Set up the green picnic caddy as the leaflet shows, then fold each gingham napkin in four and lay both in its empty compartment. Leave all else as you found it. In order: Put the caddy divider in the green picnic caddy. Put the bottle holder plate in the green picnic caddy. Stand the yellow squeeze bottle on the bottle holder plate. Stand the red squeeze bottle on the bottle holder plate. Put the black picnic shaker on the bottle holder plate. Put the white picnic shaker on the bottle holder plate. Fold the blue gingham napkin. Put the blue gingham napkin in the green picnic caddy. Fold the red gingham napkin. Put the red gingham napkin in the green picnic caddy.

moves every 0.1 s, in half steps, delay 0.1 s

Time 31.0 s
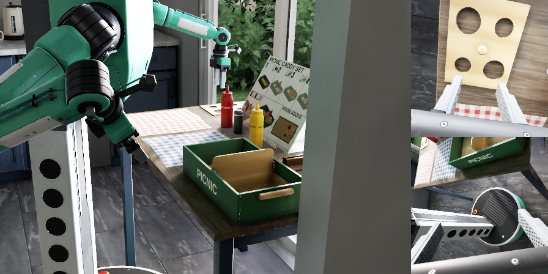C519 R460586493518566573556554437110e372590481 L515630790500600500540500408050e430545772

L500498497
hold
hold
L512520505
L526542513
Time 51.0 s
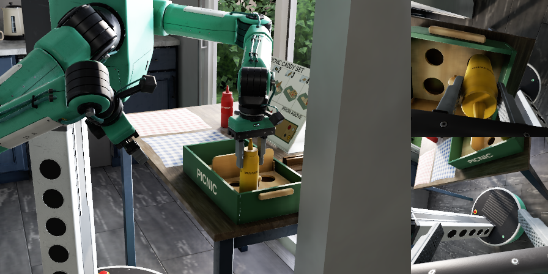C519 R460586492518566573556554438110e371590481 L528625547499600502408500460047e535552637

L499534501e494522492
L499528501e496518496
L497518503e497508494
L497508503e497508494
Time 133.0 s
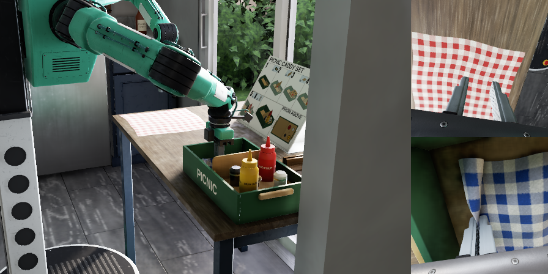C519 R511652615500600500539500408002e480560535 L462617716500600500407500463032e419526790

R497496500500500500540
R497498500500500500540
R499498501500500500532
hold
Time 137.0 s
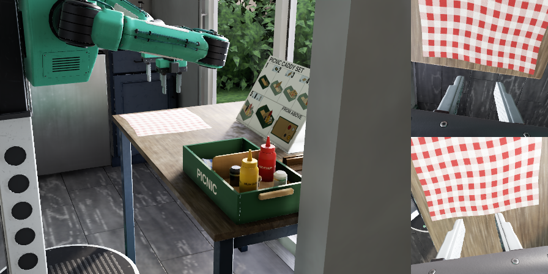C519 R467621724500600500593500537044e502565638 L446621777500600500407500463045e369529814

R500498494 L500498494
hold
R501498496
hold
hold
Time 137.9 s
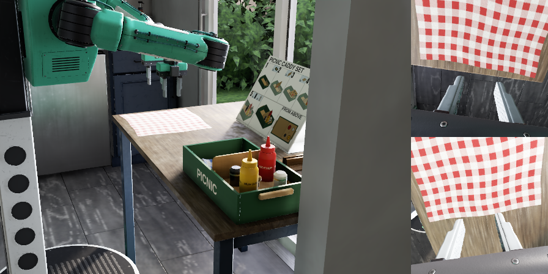C519 R468628722500600499593500537044e502570635 L447627775500600500407500463045e373534813

R507584484e492536485 L507584484
R505578486e491534489 L504576487
R501572490 L500570492
R501562496 L498560496
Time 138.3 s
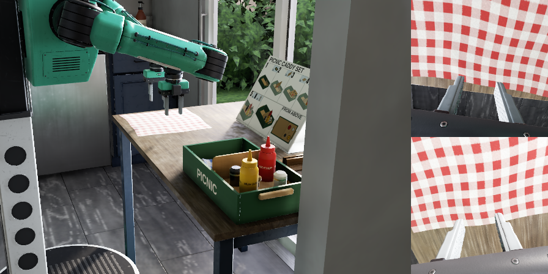C519 R470648719500600499593501537044e500577633 L449647773500600500407500463045e380543812

R499548499 L498548496
R497536497 L497534497
R500524497 L500524497
R500518497 L499516499500500500500
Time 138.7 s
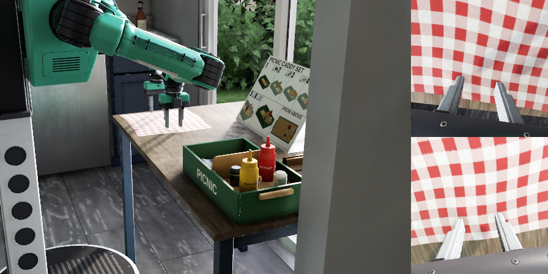C519 R470656719500600499593500537044e498582633 L449656772500600500407500463045e383548811

L500508497
R497504497 L499504499
hold
hold
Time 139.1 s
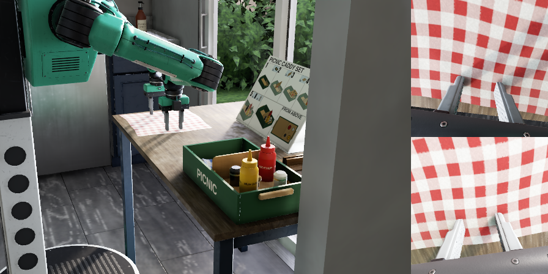C519 R470657719501600500593499537045e498582633 L449656772501600500407501463045e383548811

R498504496501500501496 L499502499499500501496
R498502496
R497502497499500501496 L497502497501500501496
hold
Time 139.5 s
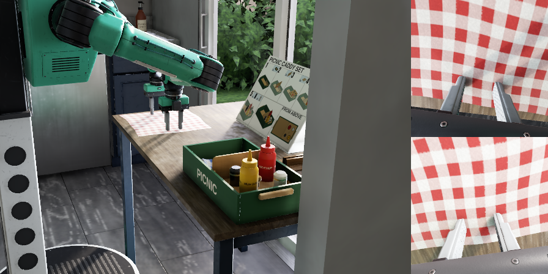C519 R470657719500600500593500537038e498582633 L449656773501600500407501463037e383548811

R500502497500500500496 L497502497499500501496
L497500497499500501500
R498502496500500503496 L497502497500500503496
hold
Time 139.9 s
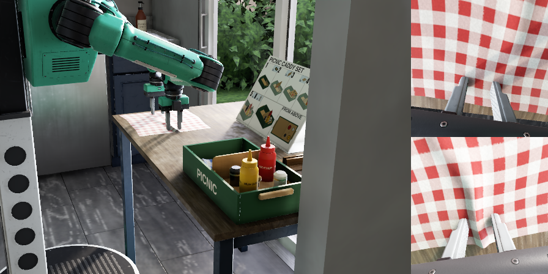C519 R470657719500600500593500537030e498582633 L449656773500600500407500463029e383548811

R498502496500500500496 L497502497500500500496
hold
R497502497500500500496 L497502497499500501496
hold
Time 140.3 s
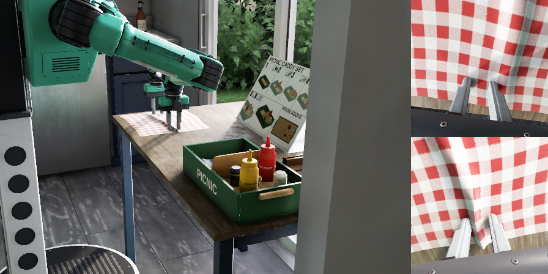C519 R470657719501600500593499537022e498582633 L449656773500600500407500462021e383548811

R500502497499500501496 L497500497501500501496
hold
R500502497500500500496 L497502497499500501496
L497502497499500501500
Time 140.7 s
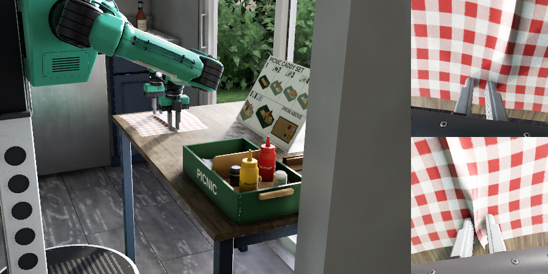C519 R470657720500600500593500537014e498582633 L449656773500600500407500462013e383548811

R498502496500500500496 L497502497500500500497
hold
R498502496500500500497 L497500497500500500497
hold
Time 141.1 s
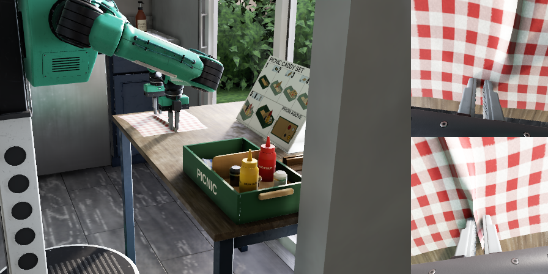C519 R470657719501600500593499537006e498582633 L449656773501600500407501462005e383548811

R500502497500500500497 L497500497500500503497
hold
R500502497
hold
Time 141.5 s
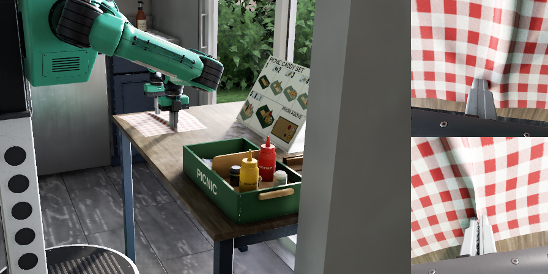C519 R470657719501600500593500537002e498582633 L449656773500600500407500462000e383548811

hold
L497484497
L493466496
L490450493
L484446491
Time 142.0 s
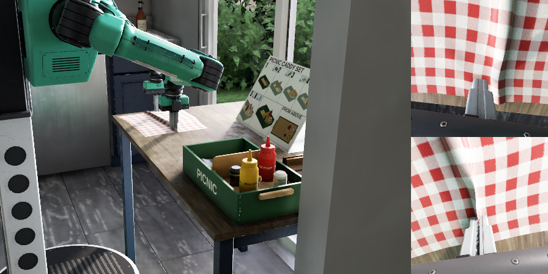C519 R470657719501600500593500537002e498582633 L447649772500600500407500463000e380546812

L486452492
L490466493e490480505
L494480495
hold
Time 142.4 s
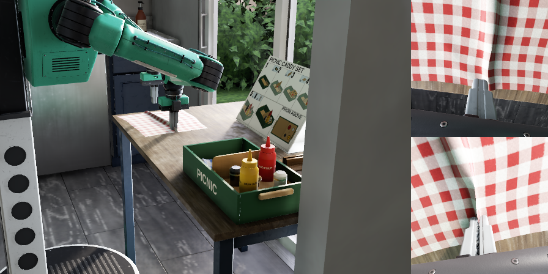C519 R470657719501600500593500537002e498582633 L445643771500600500407500463000e377542813

hold
hold
L499526499500500500540
L499552499500500500540
L497556497500500500535
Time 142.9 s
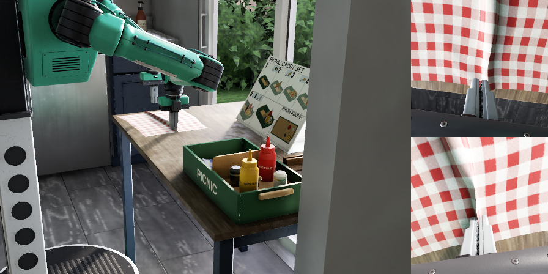C519 R470657719501600500593499537002e498582633 L445649771499600500407499462034e378545813

L498544496
L499532499
L499522499
L500510497
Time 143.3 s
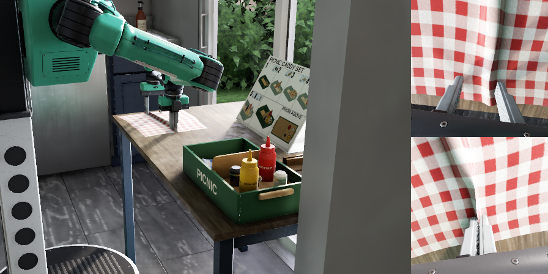C519 R470657719501600500593500537002e498582633 L445656771500600500407500462047e380549812

hold
L499504499
hold
L497504497500502500496
Le511496497
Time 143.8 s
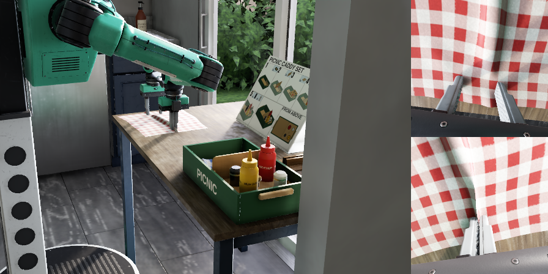C519 R470657719501600500593499537002e498582633 L445656771500600500407500462047e380549812

L497502497500500503496
hold
L497502497499500501496
hold
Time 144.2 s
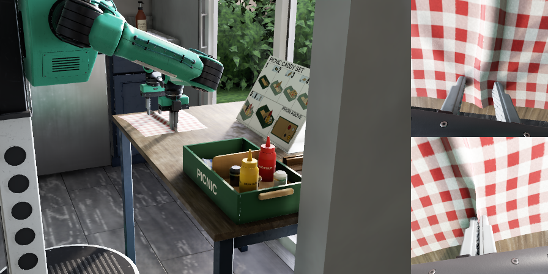C519 R470657719501600500593500537002e498582633 L445656771501600500407501463036e381548812

L497502497500500500496
hold
L497502497500500503496
hold
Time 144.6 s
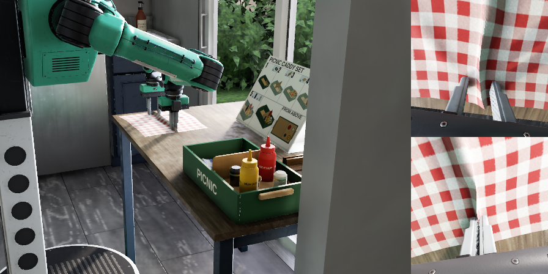C519 R470657719501600500593499537002e498582633 L445656771501600500407501463028e381548812

L499502499499500501496
hold
L497502497500500500496
L499502499501500501500
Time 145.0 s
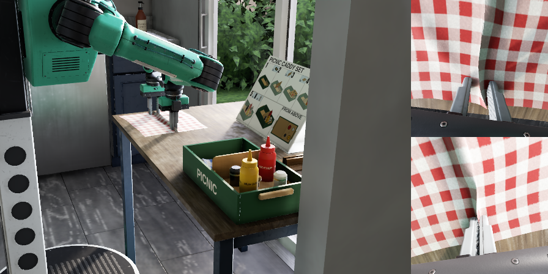C519 R470657719501600500593499537002e498582633 L445656771501600500407500463020e381548812

L497502497501500501496
hold
L497502497499500501496
hold
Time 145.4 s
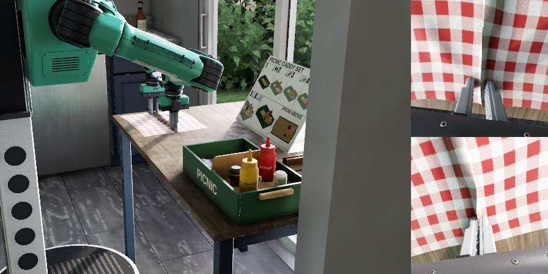C519 R470657719501600500593500537002e498582633 L445656771501600500407501463013e381548812

L499502499500500500497
hold
L499502499501500501497
hold
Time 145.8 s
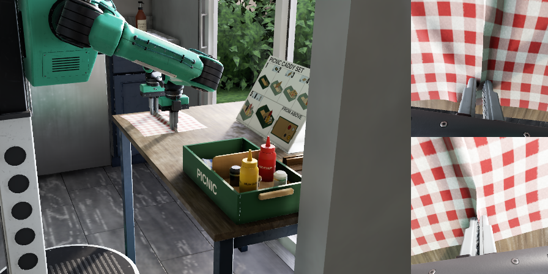C519 R470657719501600500593499537002e498582633 L445656771500600500407501463005e381548812

L499502499499500501497
hold
hold
hold
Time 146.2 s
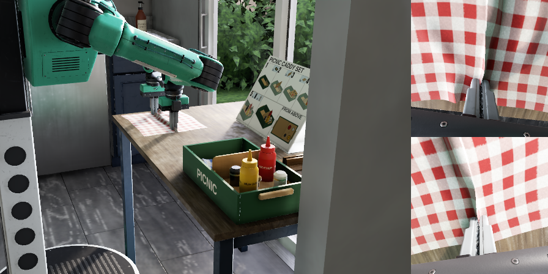C519 R470657719501600500593499537002e498582633 L445656771500600500407500463002e381548812

hold
L499502499500500500506
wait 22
R500494497 L501494499501500501490
R503482497 L504482501
R510462501 L517462505
R519444504 L529446510
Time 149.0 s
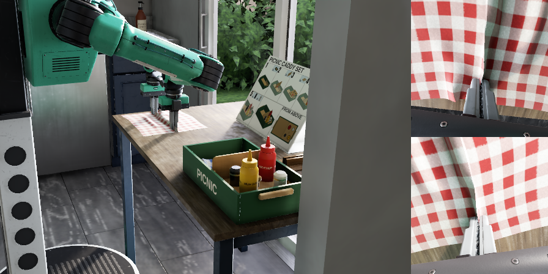C519 R471653720501600500593500537002e499581633 L447653772500600500407500463002e381546812

R526430508 L537432513
R533420509e517450505 L543422515
R539412511 L547414520
R543412515 L547414520e513462495
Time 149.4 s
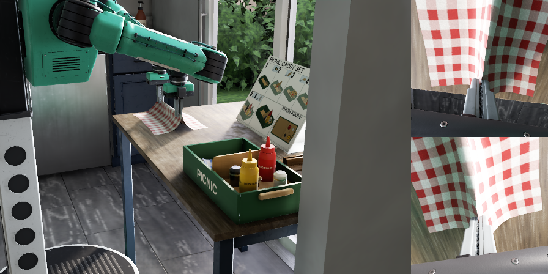C519 R477637722501600500593499537002e502571633 L456637776500600500407500463002e381539812

R543418515 L546414518e514460494
R540424513 L542418517e514468494
R531440507 L532434513e510478495
R523456505 L522454509e514484494
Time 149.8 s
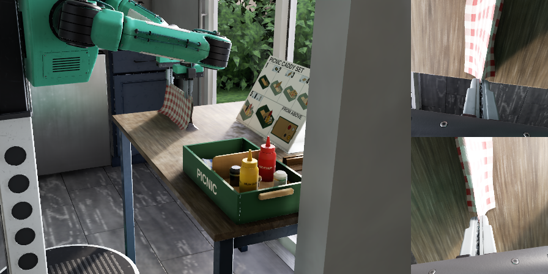C519 R485622725500600500593500537002e504562634 L464622779500600500407500463002e383532811

R511480500 L510478504
R504492498 L503492500
hold
hold
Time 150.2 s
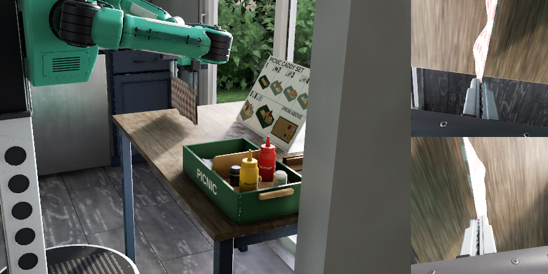C519 R487618726500600500593500537002e504561634 L466618780500600500407500463002e384531810

hold
hold
hold
hold
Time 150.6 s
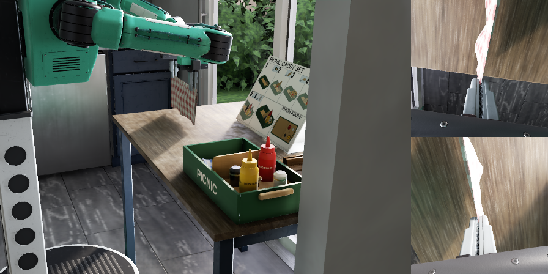C519 R487618726500600500593500537002e504561634 L466618780500600500407500463002e384531810

hold
hold
R480520489 L481520491
R463542481 L463542484
